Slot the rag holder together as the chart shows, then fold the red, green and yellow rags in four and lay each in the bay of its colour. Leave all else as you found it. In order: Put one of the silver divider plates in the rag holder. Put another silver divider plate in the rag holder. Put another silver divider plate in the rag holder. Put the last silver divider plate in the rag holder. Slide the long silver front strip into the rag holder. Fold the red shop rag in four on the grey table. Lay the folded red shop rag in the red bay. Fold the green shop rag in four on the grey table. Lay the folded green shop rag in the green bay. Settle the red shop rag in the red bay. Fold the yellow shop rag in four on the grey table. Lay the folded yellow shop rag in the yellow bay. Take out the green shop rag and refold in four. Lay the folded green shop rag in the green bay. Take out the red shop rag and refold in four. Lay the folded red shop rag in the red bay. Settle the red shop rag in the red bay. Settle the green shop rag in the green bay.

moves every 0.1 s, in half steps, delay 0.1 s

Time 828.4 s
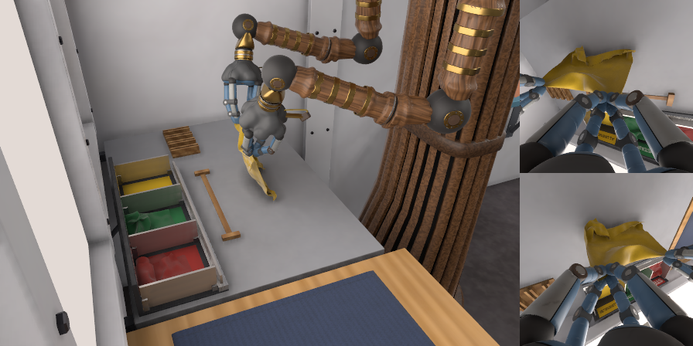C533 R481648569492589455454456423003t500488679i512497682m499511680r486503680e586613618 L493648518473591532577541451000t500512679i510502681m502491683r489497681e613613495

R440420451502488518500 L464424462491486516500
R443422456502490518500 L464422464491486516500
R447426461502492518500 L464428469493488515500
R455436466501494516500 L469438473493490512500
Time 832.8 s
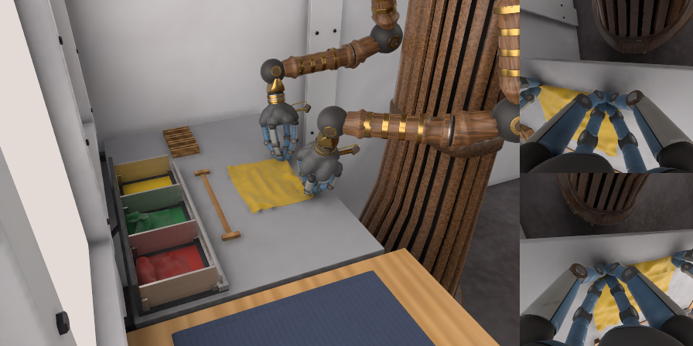C533 R519691578512594468457475413003t500488679i512497682m499511680r486503680e609607631 L538691528488594532590524463000t500511678i510502681m502492683r489497681e645609474

Rt500508496i483503491m501487493r513497493
Rt500509495i481503490m501485492r515497492
Rt500511494i479503488m501483490r517497491
Rt500512493i478503487m501481489r518497489 L500500500
Rt500513492i476503485m501479487r520497488
Rt500514492i475503485r521497488
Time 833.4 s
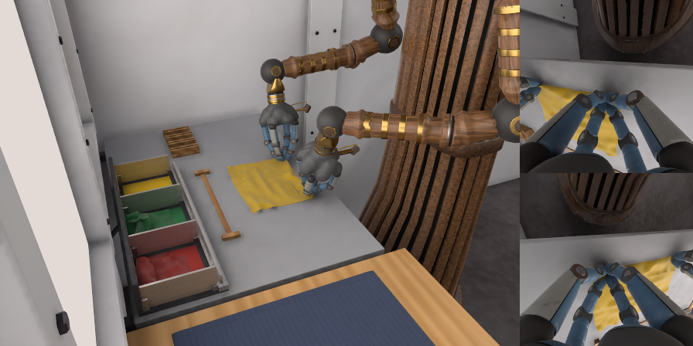C533 R519691578512594468457476413002t500489679i511497682m499511680r486503680e609607631 L538691528488594532590524463000t500511678i510502681m502492683r489497681e644609474

hold
Rm501479487
hold
Rt500513492i476503485m501480487r520497488 Li478498486m498525486r523503486
Rt500505495i487503490m501489492r511497492 Lt500496496i488498490m498513491r513503491
Rt500492498i508503498m501506497r496497497 Lt500508499i506498496m498494497r495503496
Rt500483502i519503500m501516499r487497499 Lt500512500i516498498m498482498r481503501
Rt500484501i518503499m501518500r485497500 Lt500516502i516498500m498486497r481502500
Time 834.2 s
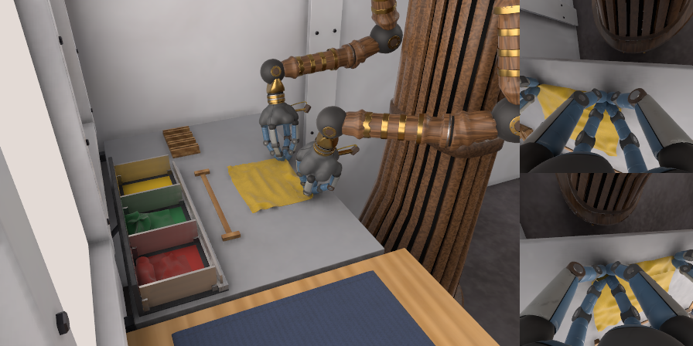C533 R519691578512594468457476413013t500482678i517499679m500515677r483501677e609607631 L538691528488594532590524463010t500517677i515501678m501487680r485500678e644609474

Rt500489501i513501499 Li513499501m499485499r487501501
R503500501t500491501i504500499m500506501r493499502 Lt500506501r491501500
Rr495499502 Lr493501501
R501498502t500494502i499500500 L502498499t500503501
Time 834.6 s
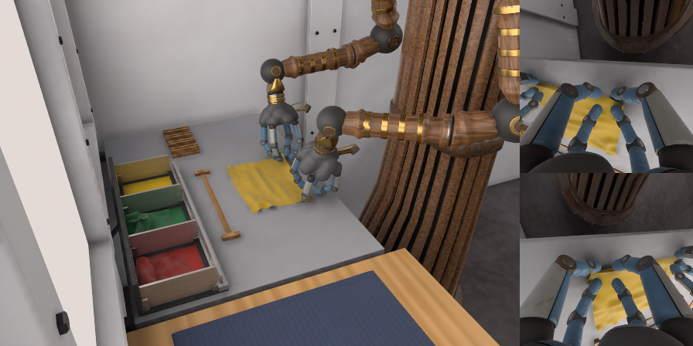C533 R519691577512594468457475413036t500473677i529500679m500528679r474501678e609607631 L538691528488594532590524463033t500526678i528500679m500473679r473500678e644609474

R502488503r495499502 L503488498t500504502r495501502
R501472504t500496502 L504472495t500503501
R495446503t500501501r499500501 L497446492503500501500t500499500r500500501
R483428497494500499500t500500499i499500499m500499499r501500499 L484428491507500503500t500502500i504500501m500496500r499500500
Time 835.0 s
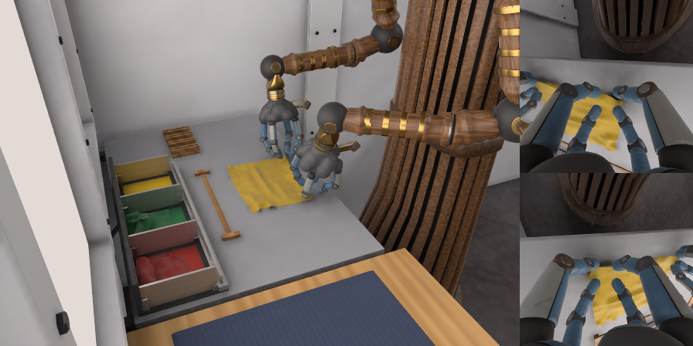C533 R519684578512594468457475413040t500468680i528500679m500528679r470500680e609607631 L538684527488594533590525463037t500529679i528500679m500473679r469500679e645608473

R458436478484500494500t500497499i504500500m500503500r498500499 L456436492516500506500t500508499i509500500m500490499r494500499
R437456458476498490500t500490499i512500500m500511500r490500499 L429456492523500509500t500514500i514500500m500485500r488500499
R435484455476498490500t500487500i516500501m500516501r485500500 L423484494523500509500t500513500i514500500m500486500r487500500
R448508463481500494500i513500500m500514500 L436508495519500506500t500508500
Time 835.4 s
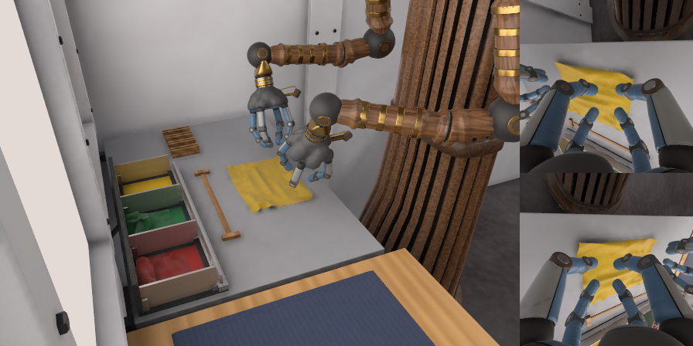C533 R508675570517588455456466417056t500460679i537500679m500536679r463500678e597611624 L525675525483587545588534467062t500541679i540500679m500460679r460500679e640610478

R474522479488500496500i508500500 L466520497511500505500
R494522492 L493520500e492500498
R504512499 L506512501
L504504499
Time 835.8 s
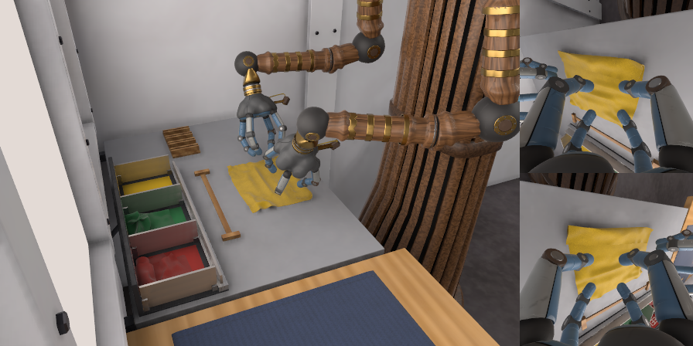C533 R504679567519585450456462419070t500455679i545500679m500545678r456500679e593612622 L520678525481585549587538469069t500545679i545500679m500456679r455500679e637611479

hold
R500500500
hold
Lt500499500i499500500m500501500r501500500
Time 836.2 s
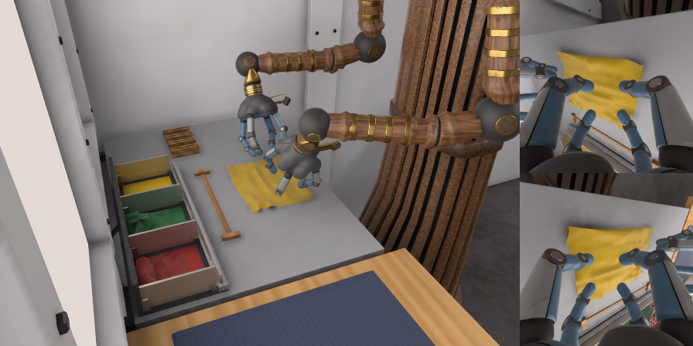C533 R504679567519585450456462419070t500455679i545500679m500545679r455500679e593612622 L520679525481585549587538469069t500545679i545500679m500456679r455500679e637611479

R504504502500502500500t500505500i496500500m500496500r504500500 L500504500500502500500
R503512505500506500500 L498510497500506500500t500496499i494500498m500506498r506500498
R502524506500508500500t500501500i499500500m500499500r501500500 L497524495500506500500t500497500i497500500m500503500r503500500
R502538503t500503499i495500499m500495499r505500499 L497540495500504500500i497500499m500503499r503500499
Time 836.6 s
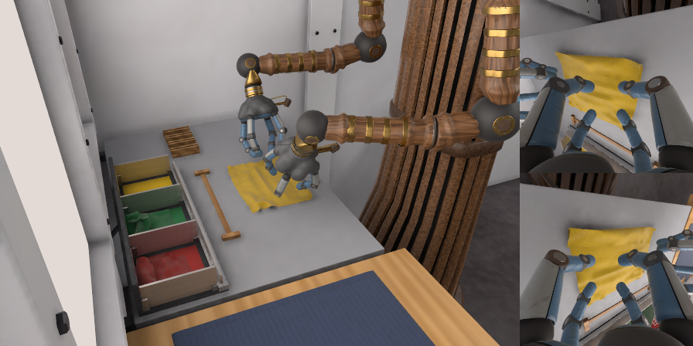C533 R504682568517585450453462420063t500459679i542500679m500542678r459500679e594612622 L519681524483585550586538466063t500541678i541500678m500459678r459500678e635612480

R501540502501502502500t500501500i498500500m500498500r501500500 L498542497t500497499i495500499m500504499r505500499
R501532502t500503499i496500499m500496499r504500499 L499534498500502500500t500499500i499500500m500501500r501500500
R501520502t500501501i499500501m500499501r501500501 L502520499t500497499i496500499m500504499r504500499
Rt500504501i497500501m500497501r504500501 L503508498t500499501i500500501m500499501r500500501
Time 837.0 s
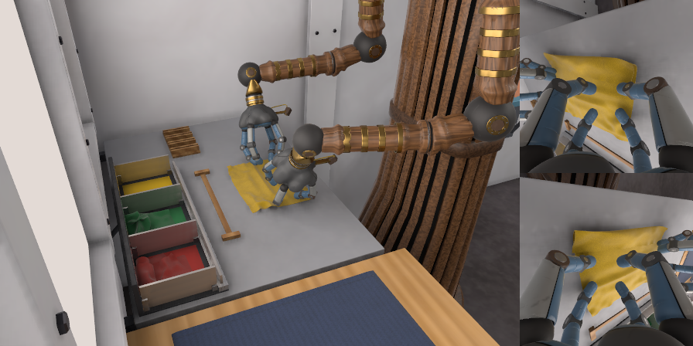C533 R504689568516585450452462421056t500463678i539500678m500539678r462500678e593612622 L519689524484585551586538465057t500538678i539500678m500461678r461500678e633612482

R502504503i497500501m500497501 Lt500498501i497500501m500502501r503500501
R501504504t500503501i495500500m500495500r505500500 L502504496m500502501
R499504503t500504501i494500500m500494500r505500500 L504504495t500498502i496500501m500503501r504500501
R499504503t500504501i494500500m500495500r505500500 L504504495t500498501i495500500m500504500r504500500
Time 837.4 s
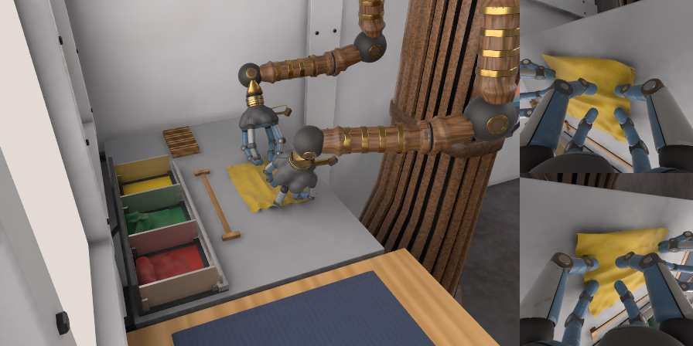C533 R504690569516585450452463421046t500469678i534500679m500534679r467500679e593612622 L519689523484585550586537465050t500533678i536500679m500464679r465499679e633612482

R501504504t500504501i494500500m500495500r505500500 L504506495t500498501i494500500m500505500r504501500
R501504504t500504501i494500500m500494500r505499501 L504506495t500497501i494500499m500505500r505501500
R501504504t500504501i494500500m500494500r504499501 L504504495i494500499m500505500
R501504504t500504501i494500500m500494500r505499501 L504504495t500498502i495500500m500505500r503501501
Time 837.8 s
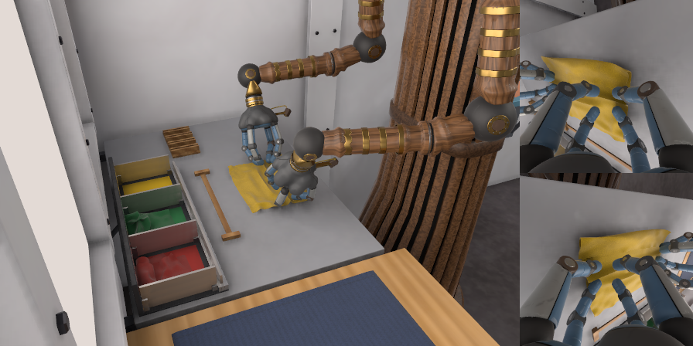C533 R503690570516585450452463421032t500476678i528500679m500528679r474501679e593612621 L519690522484585550586537465038t500526678i529500679m500469679r471499678e633612482

R501504504t500504501i494500500m500494500r505499500 L504504495t500498501i495500500m500505500r504501500
R501504504t500504501i494500500m500494500r505499500 L504506495t500498501i496500500m500505500r504501500
R501504504t500504500i494500499m500494499r505499500 L504506495t500497501i495500500m500505500r504501500
R499504506t500504500i494500499m500494499r505499500 L504504495i495500500m500505500r503501501
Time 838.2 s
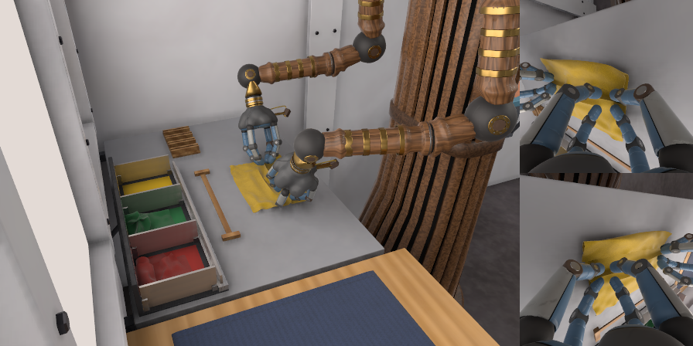C533 R503691571516585450452462421018t500484678i521500679m500521679r481501679e593612621 L519691521484585550586538465026t500520677i524500679m500474679r477499678e633612481

R499504506t500504500i494500499m500494499r504499500 L505504494t500499502i495500500m500505500r503501501
R502502506t500503501i495500500m500495500r504499500 L505504494t500498502i495500500m500505500r503501501
R502502506t500503501i495500500m500495500r504499500 L504504495t500498502i495500500m500506500r503501501
R501502504t500504500i495500500m500495500r504498500 L504506495t500498501i495500500m500506500r504501501
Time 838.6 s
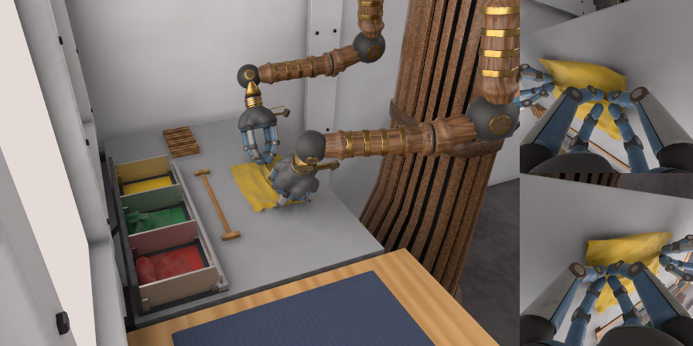C533 R503691572516585450452462421007t500489678i515500679m500515679r485502679e593612621 L520691520484585550586538465015t500515678i519500679m500480679r482499678e634612481

R501502504t500504500i495500500m500495500r505498500 Lt500497501i494500500m500506500r504501501
Rt500505500i494500500m500495500r506497500 L503504498t500497501i494500499m500506499r505502500
Rt500505500i493499499m500494499r502497499 Lt500497501i494500499m500506499r505502500
Rt500507500i491499500m500492499 Lt500496501i494500500m500506500r506502500
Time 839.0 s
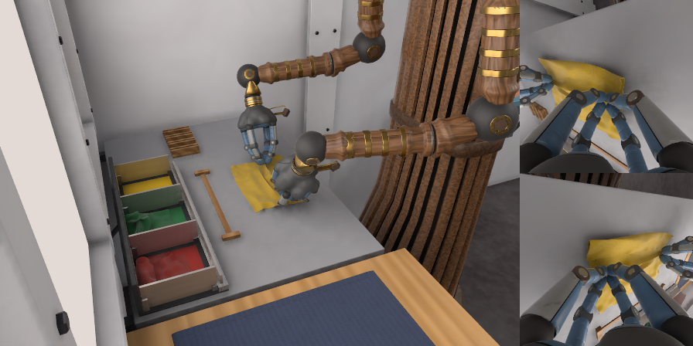C533 R502691572516585450452462421002t500491680i513501681m500513681r486503681e592612621 L520691520483585550586538465005t500511679i513500679m500487679r485497680e634612481

Rt500504499i489499499m500491500 Lt500495500i494500499r504503499
Rt500501498m500490499 Lt500494499i492500499m500507499r502503498
Rt500506497i490499495m500490496r506496497 Lt500492500i490500500m500509500
Rt500511496i484499491m501488491r511497495 Lt500498499i489501499m500510499r502504498
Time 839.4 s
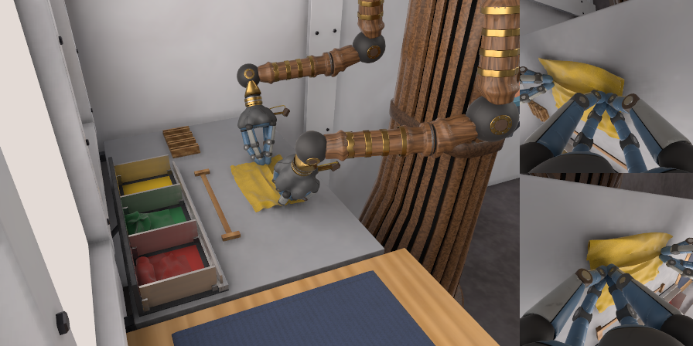C533 R502691572516585450452462421000t500491681i511500684m499510683r485503680e592612621 L520691520483585550586538465000t500508681i512499683m500488682r485496680e634612481

R503504501t500516493i478500487m501482487r517497491 L503502501t500496498m500511498r506504498
R503498498t500518491i473499484m502477484r522497488 L503500501t500492495i484502493m501514493r512504495
R504488495t500518490r522496487 L502490503t500486492i478500489m501519489r518503491
R504472495t500516491i476498486m502480487r519496489 L502472503t500481489i471500484m502524484r523503486
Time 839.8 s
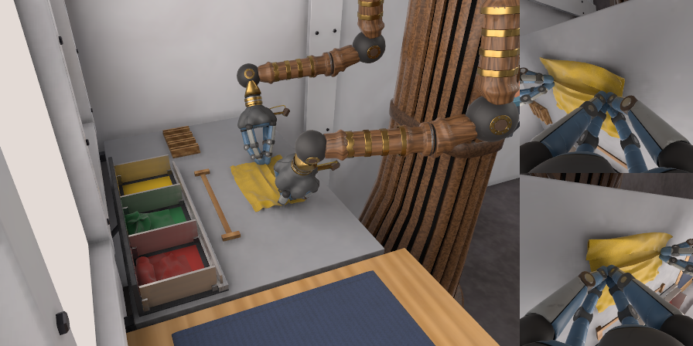C533 R503690572516585450452463421000t500494682i511502684m499509681r485504680e593612621 L520690520484585550586538465000t500509682i511500684m498492682r485497681e634612481

R505452497t500512494i482498490m501486492r514496493 L502452503
R504448499t500510495i484498492m501488493r512496494 L502448503m502523486r523503487
R504460499t500511495i482498491m501487493r513496494 L501458504
R502476499t500513494i480498490m501485492r515496492 L501476504
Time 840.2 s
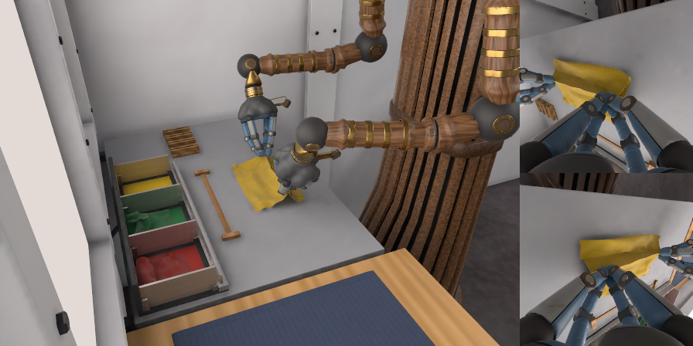C533 R503681572516585450452462421000t500493682i512502684m499509680r485504681e595612622 L520680521483585550586538465000t500509681i510500684m498493681r485497680e635612481

Rt500511494i481498491m501487493r513496493 L501490502
R500496500t500511494i482498491m501488494
R500498500
hold
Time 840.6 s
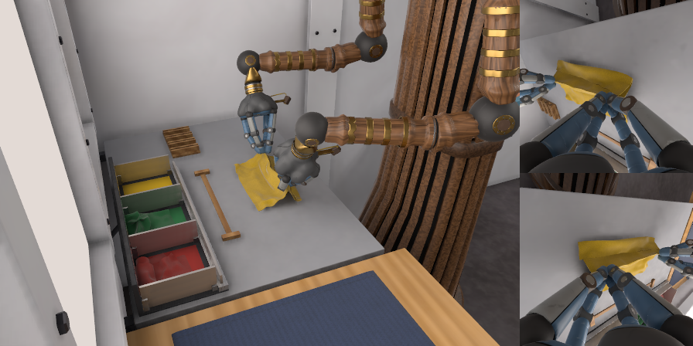C533 R503679571516585450452462421000t500493682i512502684m499508680r485504681e594612622 L520679521484585550586538465000t500509681i510500684m498493682r485497681e635612481

hold
hold
hold
L503498501
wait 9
R503488501 L500488500498500501500e498500494
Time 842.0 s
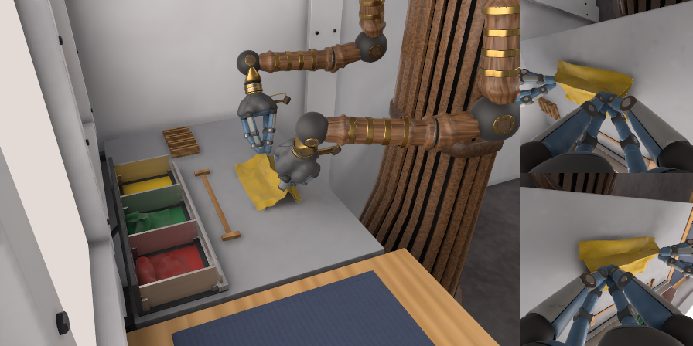C533 R503679571516585450452462421000t500493682i512502684m499508681r485504681e594612622 L520679521484585550586538465000t500509681i510500684m498493682r485497681e635611481

R503472498501502502500 L497472499496502501500e495500493
R503448498506506505500 L494450499494504502500
R505428497507506507500 L491430501489506502500
R507420495507506507500t500512494i481498491m501487493r514496493 L491418501487506502500
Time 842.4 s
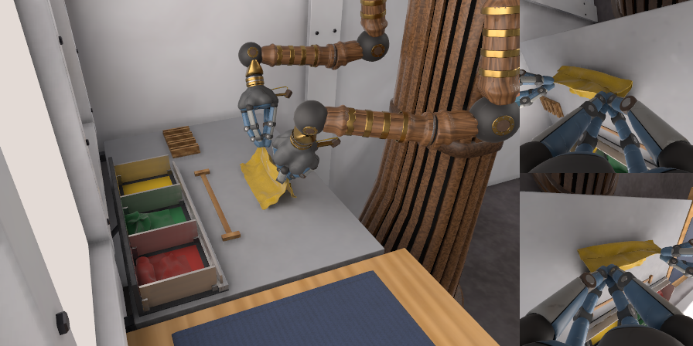C533 R503669571511587452451463421000t500493682i512502684m499508681r485504681e597611624 L518669521484587546584537461000t500509681i510500684m498493682r485497681e634612480

R505422497507506507500t500513493i479498489m501486492r516496491 L490420500488506501500
R503442498505504504500t500515492i477498488m501484490r518496490 L492442498491506501500
R503464498501502502500t500516492i475498487m501482490r519496489 L494466499
R502484499500502500500t500517491i473498485m501480488r521496488 L498484501
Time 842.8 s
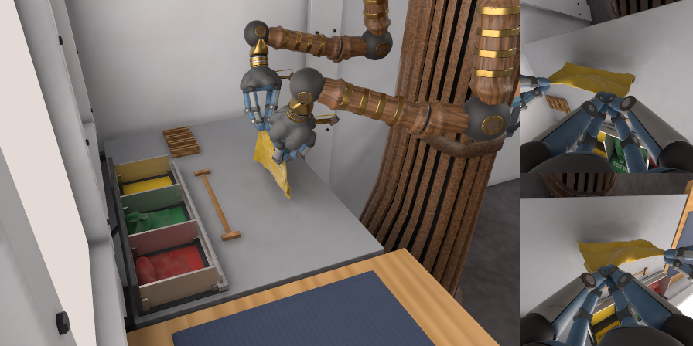C533 R503656571506589456449465421000t500493682i512502684m499507680r485504681e599611624 L517656520484590541582535455000t500509681i510500684m498493682r485497681e630612483

Rt500513493i479498489m501486492r516496491
Rt500511494i482498491m501489493r513496493
Rm501489494
hold
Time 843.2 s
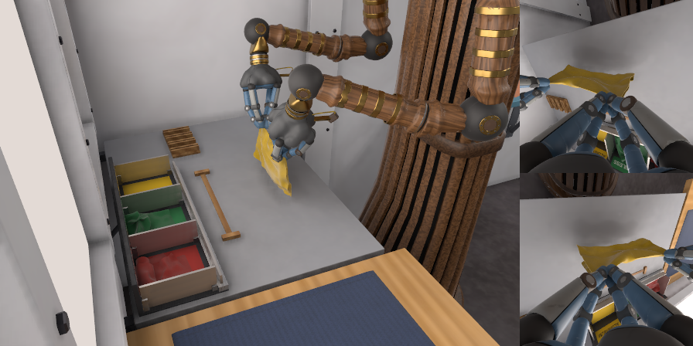C533 R503656571506589456449465422000t500493682i512501684m499508680r485504681e599611624 L516655520484590541582535455000t500509681i510500684m498493682r485497681e629612483

hold
hold
hold
hold
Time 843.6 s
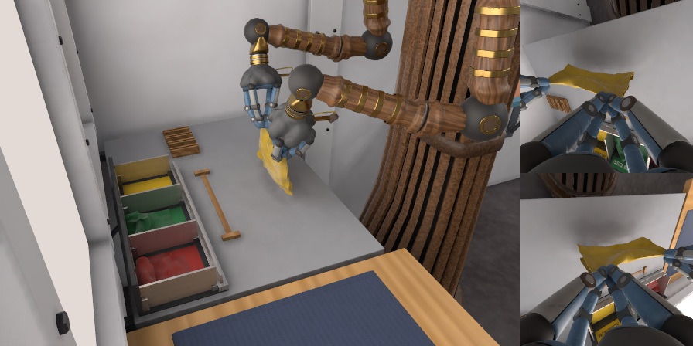C533 R503656571506589456449465422000t500493682i512501684m499507681r485503681e599611624 L516655520484590541582535455000t500509681i510500684m498493682r485497681e629613483

hold
hold
hold
hold
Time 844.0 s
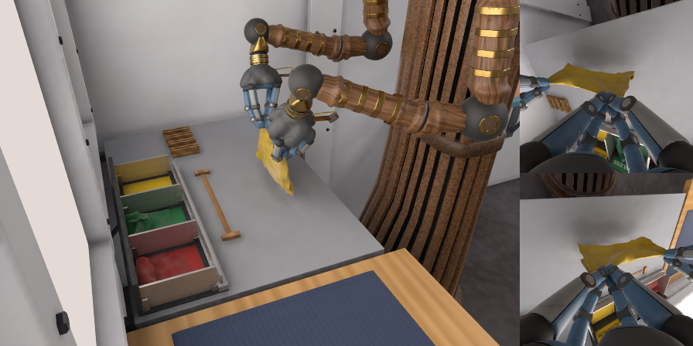C533 R503656571506589456449465422000t500493682i512501684m499507681r485503681e599611624 L516655520484590541582535455000t500509681i510500684m498493682r485497681e629613483

hold
hold
hold
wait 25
R507498495501504502500 L498498497497504499500
